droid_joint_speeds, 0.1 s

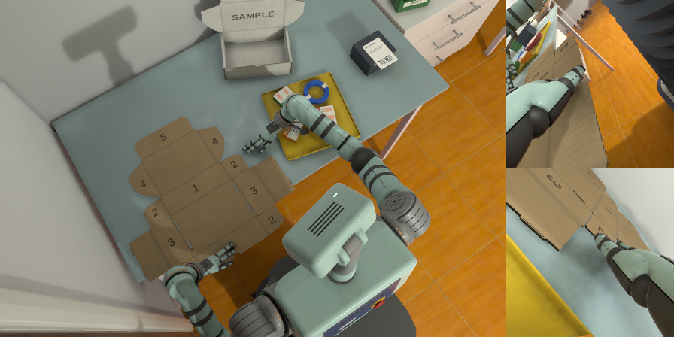R joints 49 26 -16 68 103 -96 -38, 573 -132 766, 2 14 -99, 10 99 14, 24, tips 47 87 63, 23 120 81, 4 127 88. L joints -2 18 16 131 116 -136 -10, 300 251 773, 1 -4 -100, -21 98 -4, 24, tips 46 -87 63, 22 -118 85, 4 -129 85. Torso joints 194. Base. Camera 46 227 2256, 30 -17 -94, -55 -84 -2

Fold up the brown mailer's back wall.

[0.00, 0.00, 0.00, -0.01, 0.00, 0.00, -0.01, 0.70, 0.000, 0.000, 0.000, 0.000, 0.000, 0.000, 0.000, 0.000, 0.000, -0.02, -0.21, 0.02, -0.15, -0.19, -0.04, -0.25, 0.70, 0.000, 0.000, 0.000, 0.000, 0.000, 0.000, 0.000, 0.000, 0.000, 0.002, 0.000, 0.000, 0.00]
